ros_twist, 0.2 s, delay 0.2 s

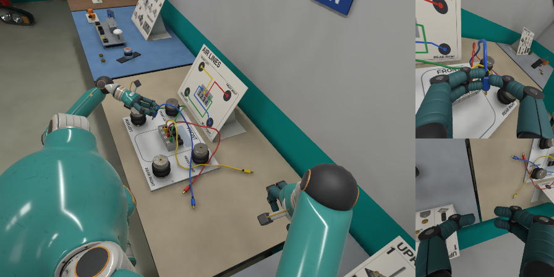R 466 -284 1141, 18 29 -94, 1 95 30, 30, tips 0 -24 130, 12 23 131, -12 23 131. L 365 374 961, 70 -65 -31, -53 -76 38, 5, tips 0 14 130, 12 -7 131, -12 -10 131. Base. Camera 162 -477 1668, 33 63 -70, 91 -41 6

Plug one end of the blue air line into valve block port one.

right_twist: {linear: {x: 0.000, y: 0.000, z: 0.000}, angular: {x: 0.00, y: 0.00, z: 0.00}}
right_gripper: {position: 0.030}
right_thumb: {thumb_x: 0.000, thumb_y: 0.000, thumb_z: 0.000}
right_index: {index_x: 0.000, index_y: 0.000, index_z: 0.000}
right_middle: {middle_x: 0.000, middle_y: 0.000, middle_z: 0.000}
left_twist: {linear: {x: 0.043, y: 0.069, z: -0.059}, angular: {x: 0.33, y: -0.73, z: 0.53}}
left_gripper: {position: 0.000}
left_thumb: {thumb_x: 0.000, thumb_y: 0.000, thumb_z: 0.000}
left_index: {index_x: 0.000, index_y: 0.000, index_z: 0.000}
left_middle: {middle_x: 0.000, middle_y: 0.000, middle_z: 0.000}
cmd_vel: {linear: {x: 0.000, y: 0.000}, angular: {z: 0.00}}
